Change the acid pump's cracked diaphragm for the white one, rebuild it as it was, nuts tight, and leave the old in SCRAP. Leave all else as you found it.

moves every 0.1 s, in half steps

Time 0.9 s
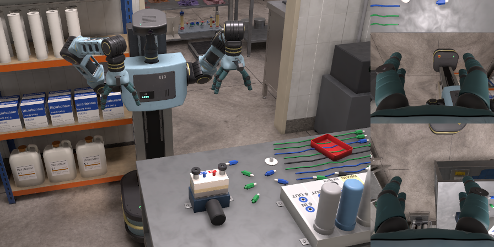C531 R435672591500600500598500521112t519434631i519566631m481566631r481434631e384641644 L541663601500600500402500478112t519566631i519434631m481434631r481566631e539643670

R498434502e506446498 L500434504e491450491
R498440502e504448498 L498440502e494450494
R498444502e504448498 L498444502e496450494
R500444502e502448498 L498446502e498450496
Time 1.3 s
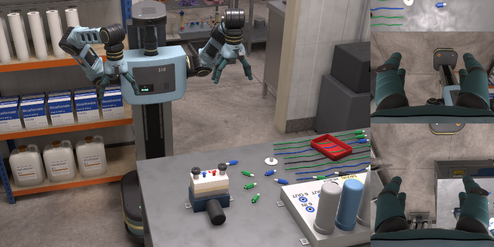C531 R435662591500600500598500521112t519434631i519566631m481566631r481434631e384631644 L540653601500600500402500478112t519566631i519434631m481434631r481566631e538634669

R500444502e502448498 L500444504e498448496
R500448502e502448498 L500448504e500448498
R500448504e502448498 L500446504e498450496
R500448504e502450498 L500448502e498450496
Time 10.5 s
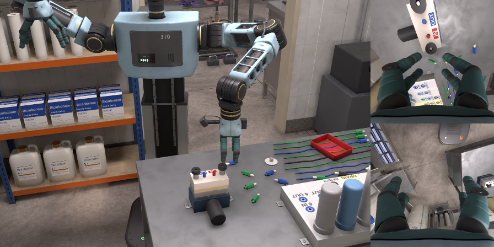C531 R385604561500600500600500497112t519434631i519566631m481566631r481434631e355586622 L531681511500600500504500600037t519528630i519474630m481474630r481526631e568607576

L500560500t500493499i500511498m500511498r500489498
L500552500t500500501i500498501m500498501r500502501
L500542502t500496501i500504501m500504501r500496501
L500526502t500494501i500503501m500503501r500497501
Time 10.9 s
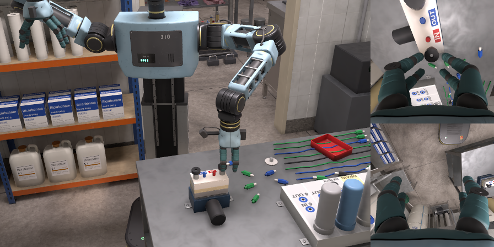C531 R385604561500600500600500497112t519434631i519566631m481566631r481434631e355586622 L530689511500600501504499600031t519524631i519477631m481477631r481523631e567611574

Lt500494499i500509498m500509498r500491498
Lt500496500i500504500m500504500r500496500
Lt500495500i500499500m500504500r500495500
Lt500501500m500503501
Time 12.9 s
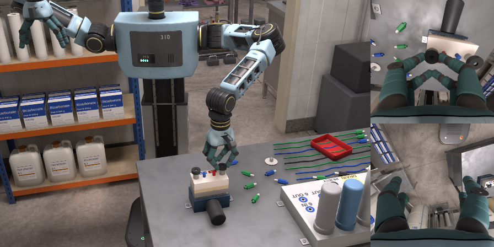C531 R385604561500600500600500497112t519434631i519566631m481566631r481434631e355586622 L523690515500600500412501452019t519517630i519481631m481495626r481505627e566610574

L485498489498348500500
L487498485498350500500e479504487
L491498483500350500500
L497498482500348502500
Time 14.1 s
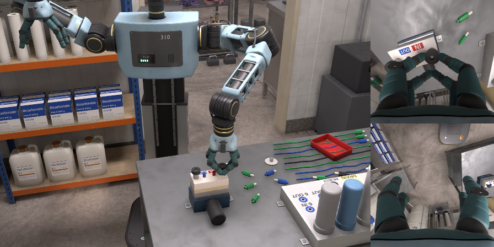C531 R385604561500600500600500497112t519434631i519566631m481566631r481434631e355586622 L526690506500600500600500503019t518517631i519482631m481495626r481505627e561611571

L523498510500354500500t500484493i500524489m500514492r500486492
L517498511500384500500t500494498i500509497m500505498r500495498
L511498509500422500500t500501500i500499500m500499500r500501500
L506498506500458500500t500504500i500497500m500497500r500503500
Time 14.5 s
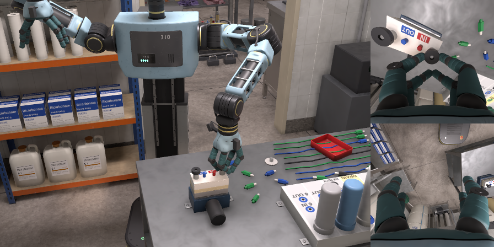C531 R385604562500600500600500497112t519434631i519566631m481566631r481434631e355586622 L529690507500600500579500562023t518519631i519480631m481493627r481507627e562610572

Lt500505500i500496500m500495500r500505500
Lt500507500i500493500m500487502r500513502
Li500495500m500486503r500514503
Lt500502500i500499500m500488503r500512503
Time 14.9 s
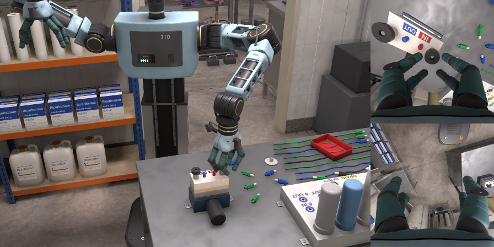C531 R385604561500600500600500497112t519434631i519566631m481566631r481434631e355586622 L529690507500600500576500565036t518526631i519474631m481482629r481518629e562610572

Li500501500m500492502r500508502
L498500500500526500500
L490500497500574500500m500497501r500503501
L482500495500618500500
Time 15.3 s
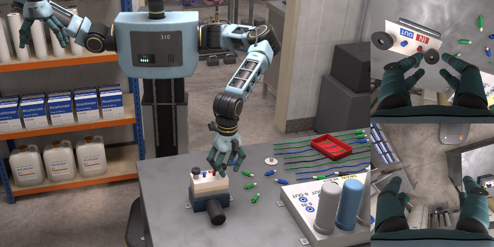C531 R385604561500600500600500497112t519434631i519566631m481566631r481434631e355586622 L528690507500600500589500545034t518525631i519475631m481476631r481524631e562610572

L478498496500640500500
L478498500500648500500
L477500506500650500500
L479500513500652500500e496508496
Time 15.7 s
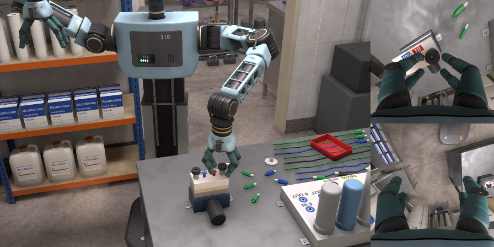C531 R385604561500600500600500497112t519434631i519566631m481566631r481434631e355586622 L524690507500600500592500461034t518525631i519475631m481475631r481525631e561613570

L481500517500652500500e500502500
L485498521500650500500
L488498523500650500500
L494498526500650500500
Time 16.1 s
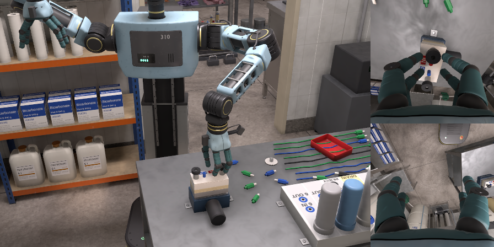C531 R385604561500600500600500497112t519434631i519566631m481566631r481434631e355586622 L521690510501600500528500404034t518525631i519475631m481475631r481525631e562613571

L500498526500650500500
L506500526502652500500
L512500525502652500500
L515500521502652500500e519506511
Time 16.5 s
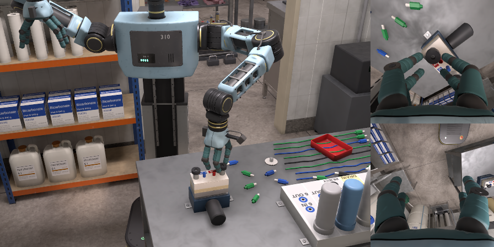C531 R385604561500600500600500497112t519434631i519566631m481566631r481434631e355586622 L522690514501600500442500418034t518525631i519475631m481475631r481525631e566615573

L519498517500650500500e521504513
L521498513500650500500e519502513
L523498510500650500500e517506511
L526500504500652500500e513506509
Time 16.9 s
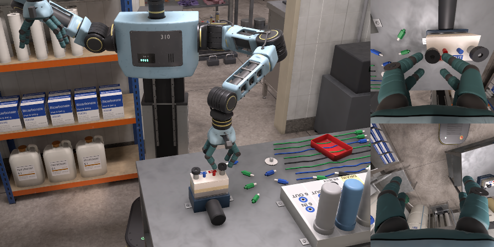C531 R385604561500600500600500497112t519434631i519566631m481566631r481434631e355586622 L525690516501600500400501493034t518525631i519475631m481475631r481525631e569616575

L524500498502652500500
L523500494502650500500
L521498489500650500500
L517500485500650500500
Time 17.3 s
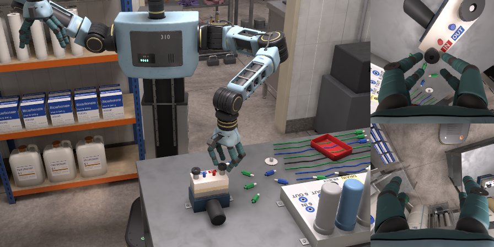C531 R385604561500600500600500497112t519434631i519566631m481566631r481434631e355586622 L529690514500600500432500573034t518525631i519475631m481475631r481525631e571617576

L513498481500652500500e492508493
L507500482500632500500t501489500i500511500m500511500r500489500e489506491
L505498486500598500500t501497500i500506499m500506499r500494499e489502491
L502500494500558500500t500497500i500504500m500504500r500496500
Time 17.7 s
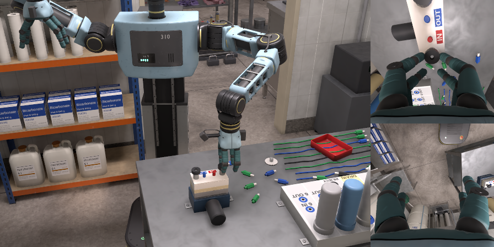C531 R385604561500600500600500497112t519434631i519566631m481566631r481434631e355586622 L531690511500600500496500600025t519521631i519479631m481482631r481518631e570618575

L500498498500528500500t500501500i500499500m500505500r500495500
Lt500493498i500510497m500508497r500492497
Lt500488496i500518494m500516494r500484494
Lt500491497i500515495m500510496r500490496
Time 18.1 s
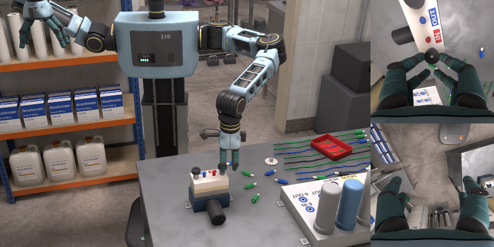C531 R385604561500600500600500497112t519434631i519566631m481566631r481434631e355586622 L530690511500600500504500600022t519518630i519480631m481491628r481509628e569619575

Lt500494499i500511497m500503499r500497499
L500498504500492500500
L499498512500452500500
L499498518500404500500t500494498
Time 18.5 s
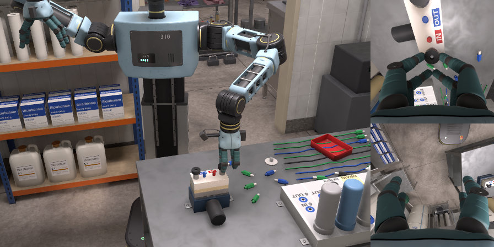C531 R385604561500600500600500497112t519434631i519566631m481566631r481434631e355586622 L530690512500600500489500599022t519518631i519480631m481492628r481508628e570618575

L494498524498368500500
L490498523498354500500t500493497i500514495m500502499r500498499e504488504
L485498521500350500500t500491497i500516494m500504498r500496498
L481498517500348500500t500490496i500518493m500506497r500494497
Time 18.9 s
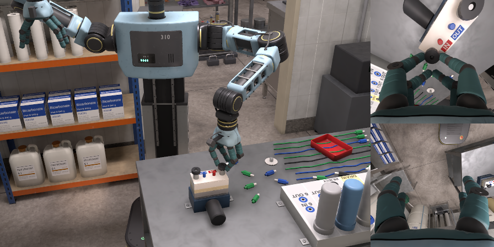C531 R385604561500600500600500497112t519434631i519566631m481566631r481434631e355586622 L528690515500600500419500558022t519518630i519480631m481493627r481507627e571617576

L479498513500348500500t500488496i500520492m500507497r500492497
L477498508500348500500t500487495i500522491m500509496r500491496
L478498502500348502500t500486495i500523491r500491496e483490489
L478498496498348500500r500491495
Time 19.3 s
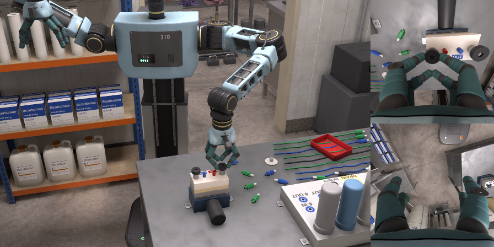C531 R385604561500600500600500497112t519434631i519566631m481566631r481434631e356586622 L524690515500600500404500473021t518518630i519481631m481494627r481506627e569616575

L480498493498350500500
L483498489498350500500
L487498483500348500500
L491498481500348500500
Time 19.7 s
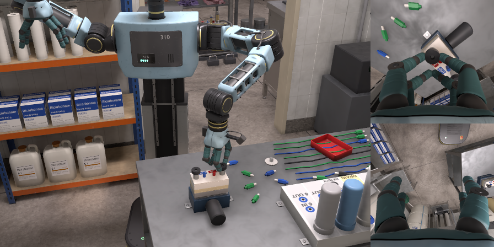C531 R385604561500600500600500497112t519434631i519566631m481566631r481434631e355586622 L521690513500600500460500408021t518518630i519481631m481494627r481506627e566615573

L497498480500348500500e475494486
L503498480498348500500e479494489
L507498480498348500500e481492491
L513498483498348500500e483494491
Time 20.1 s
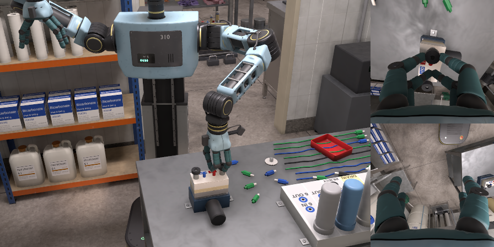C531 R385604561500600500600500497112t519434631i519566631m481566631r481434631e355586622 L521690509500600500547500412021t518519631i519482631m481494627r481506627e562614571

L517498485500350500500
L521498489500350500500
L524498494500348500500
L526498500498348500500
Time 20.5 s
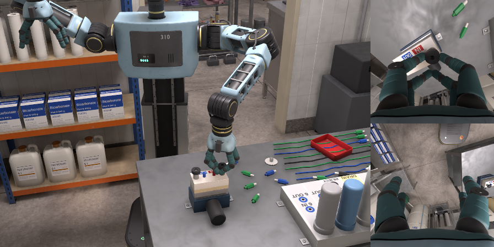C531 R385604561500600500600500497112t519434631i519566631m481566631r481434631e355586622 L525690506500600500598500481021t518518631i519481631m481494627r481506627e561613570

L526498504498348500500
L525498510500354500500t500489496i500517493m500507497r500493497e506486506
L519498511500384500500t500496499i500506498m500502499r500498499e502486504
L513498511500422500500t500501500i500499500m500499500r500501500
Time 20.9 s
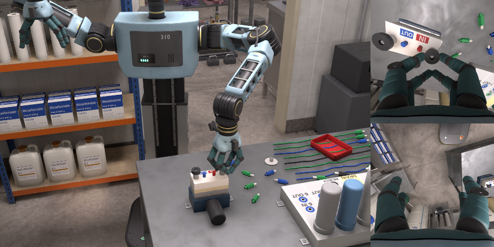C531 R385604561500600500600500497112t519434631i519566631m481566631r481434631e355586622 L528690507500600500583500556022t518518631i519480631m481493627r481506627e562611572

L506498506500460500500t500504500i500497500m500497500r500503500
L502498504500482500500t500506500i500496500m500495500r500505500
L502500504t500507500i500495499m500488502r500513502
Lt500504500i500497499m500487503r500514503
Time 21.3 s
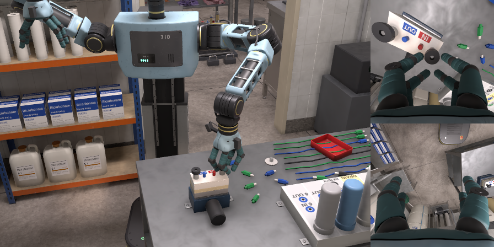C531 R385604561500600500600500497112t519434631i519566631m481566631r481434631e355586622 L529690508500600500576500566034t518525631i519475631m481486628r481514628e562610572

Lt500501500i500499500m500488503r500512503
Lm500492502r500508502
L498498500500528500500
L490498495500574500500m500497501r500503501
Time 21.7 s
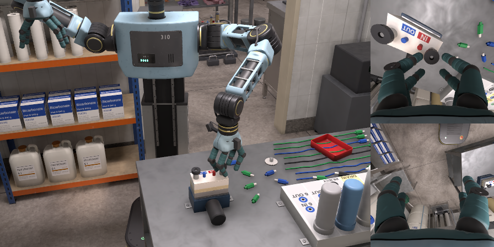C531 R385604561500600500600500497112t519434631i519566631m481566631r481434631e355586622 L529690507500600500581500559034t518525631i519475631m481477630r481524630e562610572

L482498495500618500500
L478498496500640500500
L478498500500648500500
L477500506500650500500
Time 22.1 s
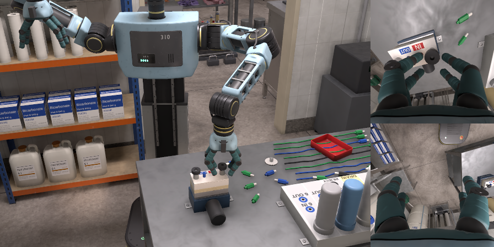C531 R385604561500600500600500497112t519434631i519566631m481566631r481434631e355586622 L525690506500600500598500483034t518525631i519475631m481475631r481525631e561612571

L479500513500652500500
L481500517500652500500e500502500
L485498519500650500500
L488498523500650500500
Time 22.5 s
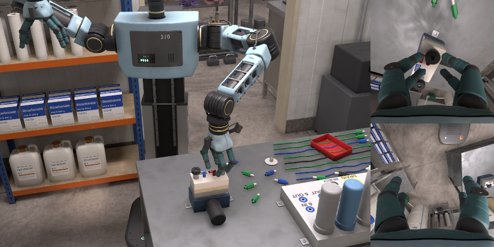C531 R385604561500600500600500497112t519434631i519566631m481566631r481434631e355586622 L522690509500600500548500412034t518525631i519475631m481475631r481525631e561613571

L494498526500650500500
L500500526500650500500
L504500526500652500500
L510500525500652500500
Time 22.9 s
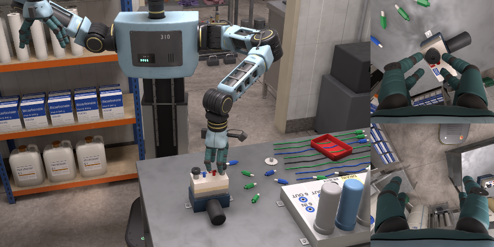C531 R385604561500600500600500497112t519434631i519566631m481566631r481434631e355586622 L521690513500600500462500407034t518525631i519475631m481475631r481525631e565615572

L514498523502652500500e519506511
L521498519502650500500e517500511
L523498514500650500500
L524500508500650500500
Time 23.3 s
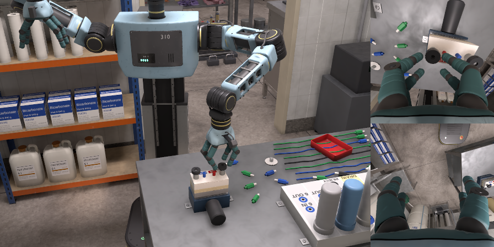C531 R385604561500600500600500497112t519434631i519566631m481566631r481434631e355586622 L524690516500600500404500471034t518525631i519475631m481475631r481525631e569615575

L524500504500652500500
L524500498500652500500
L523498494500650500500
L521500489500650500500e500504500
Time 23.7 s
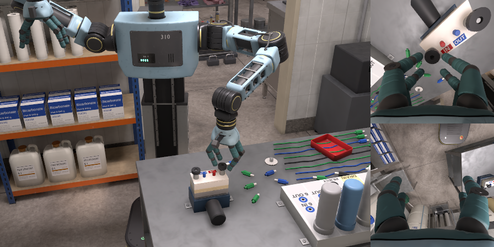C531 R385604561500600500600500497112t519434631i519566631m481566631r481434631e355586622 L528690515500600500417500556034t518525631i519475631m481475631r481525631e571617576

L517498485500650500500
L513498481500652500500
L507498482500632500500t500489500i500511500m500511500r500489500
L505500486500598500500t500497500i500506499m500506499r500494499
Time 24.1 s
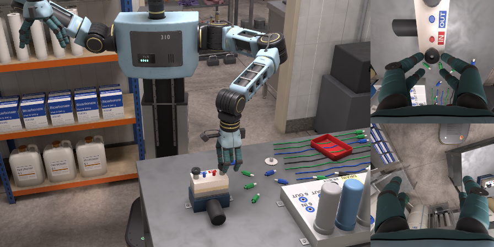C531 R385604561500600500600500497112t519434631i519566631m481566631r481434631e356586622 L530690512500600500486500599026t518521631i519479631m481479631r481521631e570618576

L502500494500558500500t500497500i500504500m500504500r500496500
L500500498500528500500i500500499m500505500r500495500
L500498502t500493498i500510497m500508497r500492497
Lt500488496i500519493m500516494r500484494
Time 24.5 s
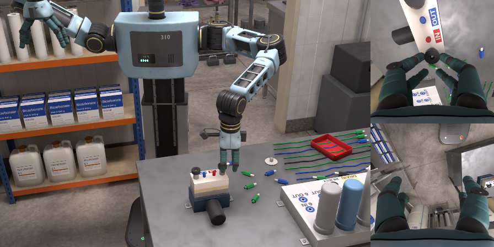C531 R386604561500600500600500497112t519434631i519566631m481566631r481434631e356586622 L531690511500600500504500600024t518519630i519479631m481486630r481514630e570619575

Lt500484495i500525490m500520491r500480491
Lt500486495m500515493r500485493
L500498504500492500500t500486495i500525490
L497498512500452500500
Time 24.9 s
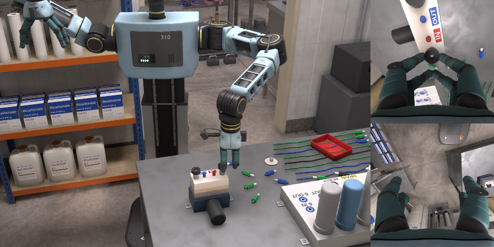C531 R386604561500600500600500497112t519434631i519566631m481566631r481434631e356586622 L531690511500600500501500600021t518518630i519481631m481494627r481506627e570619575

L495498520500404500500
L492498524498368500500t501486495e506488504
L488498523500354500500
L483498521500350500500
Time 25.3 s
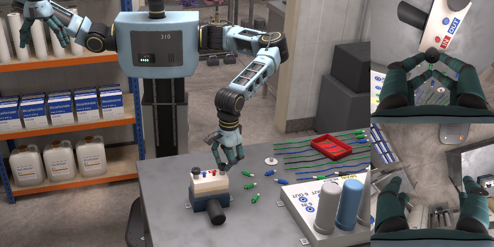C531 R386604562500600500600500497112t519434631i519566631m481566631r481434631e355586622 L529690514500600500433500575021t518518630i519481631m481494627r481506627e571617576

L479498517500350500500
L477498510500348500500
L476498504500348500500e486488493
L476498500500348500500
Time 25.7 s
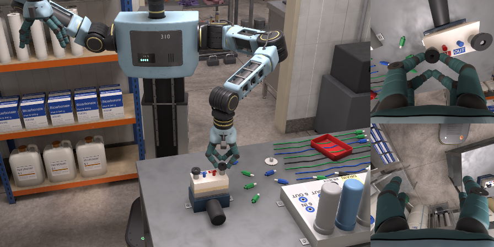C531 R385604562500600500600500497112t519434631i519566631m481566631r481434631e355586622 L525690516500600500400500495021t518518630i519481631m481494627r481506627e570616576

L478498494498348500500
L481498489498348500500
L485498485498348500500
L489498481500348500500e473494484
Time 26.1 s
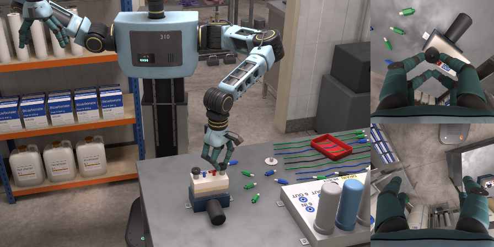C531 R385604561500600500600500497112t519434631i519566631m481566631r481434631e355586622 L521690514500600500441500419021t518519630i519481631m481494627r481506627e567615573

L493498479500348500500e473490486
L500498478500348500500
L506498478498348500500
L511498481498348500500
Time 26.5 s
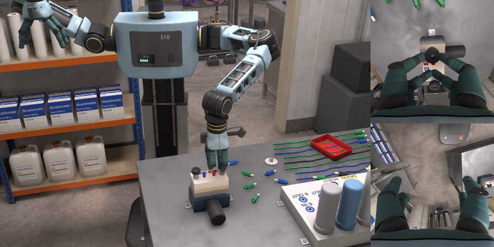C531 R385604561500600500600500497112t519434631i519566631m481566631r481434631e355586622 L521690510500600500526500403021t518519631i519481631m481494627r481506627e563614571

L515498483498348500500
R504498504 L521498485500348500500
L525498490500348500500e490490497
L526498496500348500500
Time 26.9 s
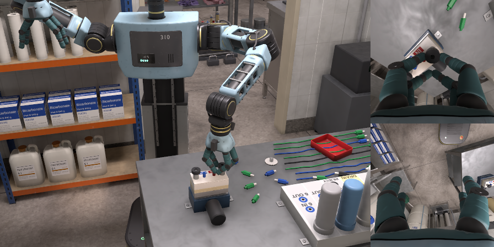C531 R385604561500600500600500497112t519434631i519566631m481566631r481434631e355586622 L523690506500600500591500459021t518519631i519482631m481494627r481506627e561613570

L528498502500350500500
L528498506500350500500
L525498512500354500500t500489496i500518493m500507497r500493497
L519498513500384500500t500496499i500506498m500502499r500498499
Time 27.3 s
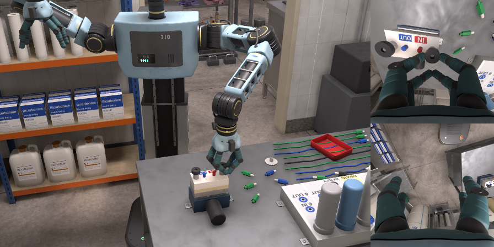C531 R385604561500600500600500497112t519434631i519566631m481566631r481434631e355586622 L528690506500600499590500543022t518519631i519481631m481494627r481506627e562611571

L513498513500420500500t500501500i500499500m500499500r500501500
L507498511500458500500t500504500i500497500m500497500r500503500
Lt500506500i500496500m500495500r500505500
Lt500507500i500495499m500487502r500512502
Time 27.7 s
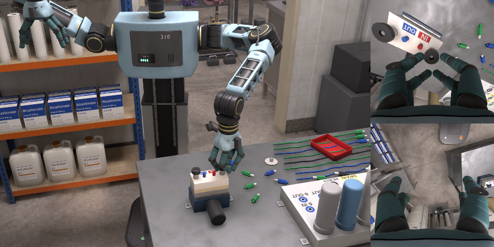C531 R385604561500600500600500497112t519434631i519566631m481566631r481434631e355586622 L529690508500600499576500565031t518524631i519477631m481490627r481510627e563610572

Lt500503500m500486503r500514503
Li500499499m500488503r500512503
Lm500492502r500508502
L496500500500526500500i500501500
